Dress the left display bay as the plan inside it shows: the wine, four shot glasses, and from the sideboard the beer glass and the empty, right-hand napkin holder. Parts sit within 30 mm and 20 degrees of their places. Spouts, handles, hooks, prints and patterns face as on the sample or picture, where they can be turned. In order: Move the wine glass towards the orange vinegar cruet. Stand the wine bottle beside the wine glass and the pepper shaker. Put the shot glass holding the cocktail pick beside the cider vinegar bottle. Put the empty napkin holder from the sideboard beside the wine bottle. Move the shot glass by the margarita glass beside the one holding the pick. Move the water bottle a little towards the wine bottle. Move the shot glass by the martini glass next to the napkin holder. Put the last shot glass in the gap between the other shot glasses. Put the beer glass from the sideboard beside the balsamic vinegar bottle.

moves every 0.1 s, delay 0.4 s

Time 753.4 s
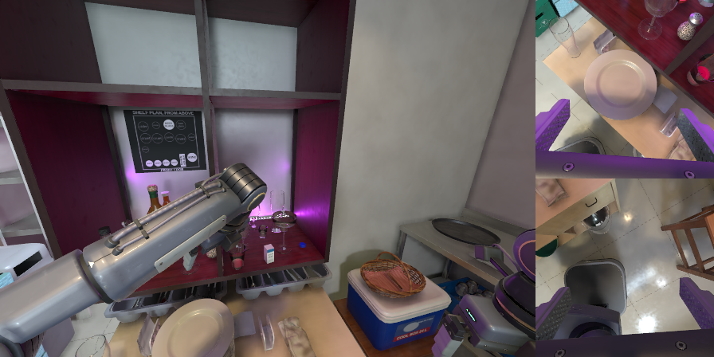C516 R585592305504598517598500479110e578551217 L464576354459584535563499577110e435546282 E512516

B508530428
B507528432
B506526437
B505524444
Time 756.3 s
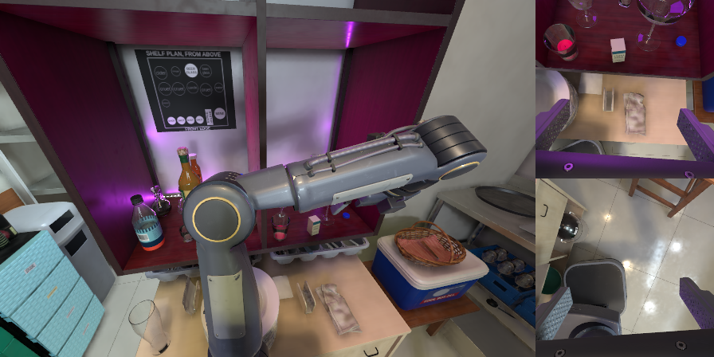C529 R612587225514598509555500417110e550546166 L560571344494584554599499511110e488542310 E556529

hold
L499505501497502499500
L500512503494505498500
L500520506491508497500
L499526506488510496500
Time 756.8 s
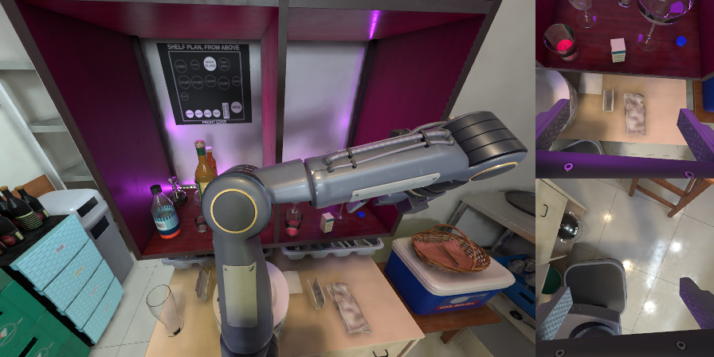C530 R612587222515598509553500415110e548546165 L563571343496584554600499509110e490542311 E558530

L497528504487511494500
L496529503487511493500
L493530501488512493500
L489532500488512492500
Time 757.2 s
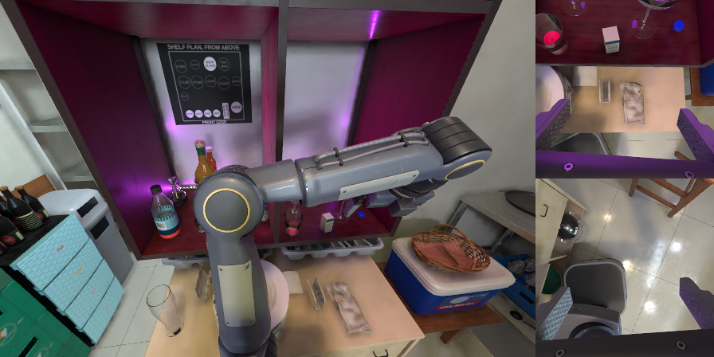C530 R612587222515599509553500415110e548546165 L563581345506591540600495496110e484542311 E558530

L484532498488512491500
L479532497489512491500
L471533496491512490500
L464532495493510489500
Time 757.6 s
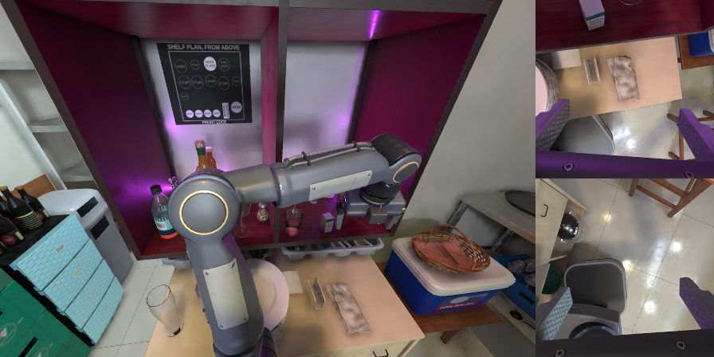C530 R612587222515599509553500415110e548546165 L560595346522595521597482481110e474543310 E558530

L459526495496507490500
L455521495500505491500
L451517495502503492500
L451511495503501493500
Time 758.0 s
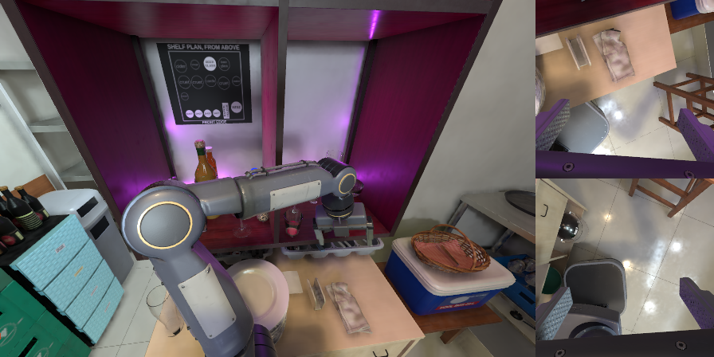C530 R612587222515599509553500415110e548546165 L547609344538592504588465470110e460546304 E558530

L449507496505499495500e455533466
L449502496506498496500
L448497495507497497500
L449493494508495499500
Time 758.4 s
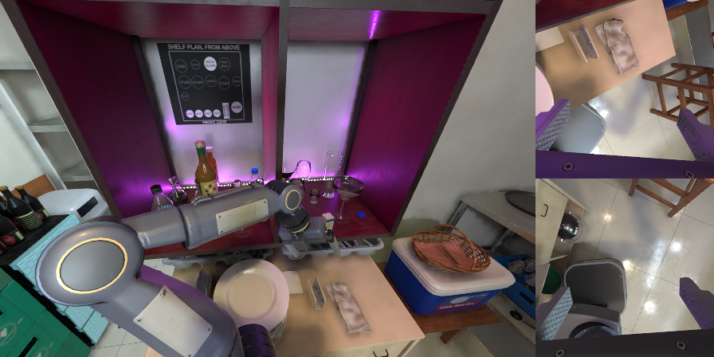C530 R612587222515599509553500415110e548546165 L529615343549587505583456465110e440556292 E558530

L448487492509493501500
L450481492508492502500
L453475491508491504500e499525460
L455471490507490506500
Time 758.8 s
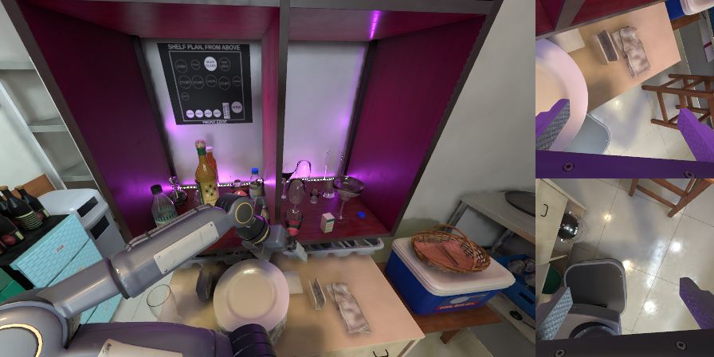C530 R612587222515598509553500415110e549546165 L507615341553583516582455465110e425573273 E558530

L457466489507489508500
L461462488506489509500
L464459486506489510500
L466457485506488510500
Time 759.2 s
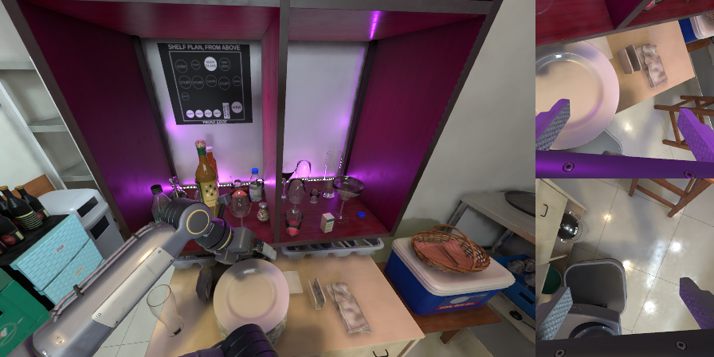C530 R612587223515598509553500415110e549546165 L486605337546582533588462470110e423584254 E558530

L470457485505488510500
L472456484504488511500
L473455483503488512500
L475456483503488511500e519482495
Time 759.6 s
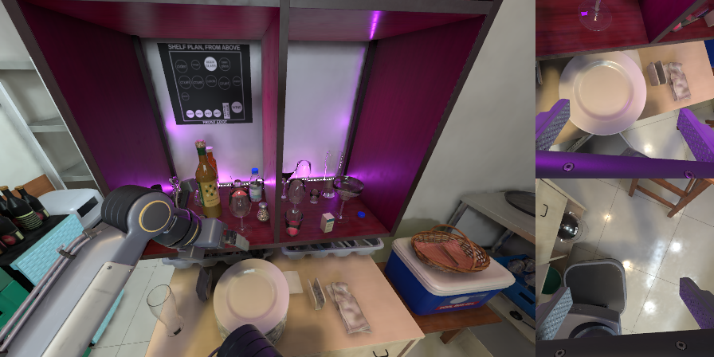C530 R612587223515598509553500415110e549546165 L470588331529583547596477483110e430583243 E558530

L480462485503490509500e520483494
L484469488502492507500e527483490
L492484494501495504500e521488492
hold
